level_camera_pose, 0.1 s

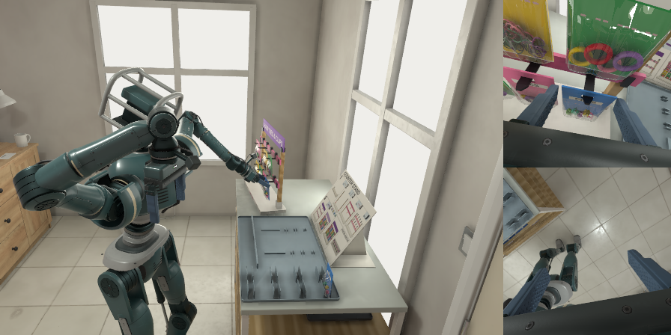R -187 424 760, 1 100 0, -32 0 -95, 110. L 98 783 1689, 80 57 19, 23 0 -97, 79. Base. Camera 933, 1 38 92, 100 -3 0
R453606440501600500468500405110 L525696672580557519523500403079 B500500500

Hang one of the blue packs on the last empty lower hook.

L525696672580557519523500403084
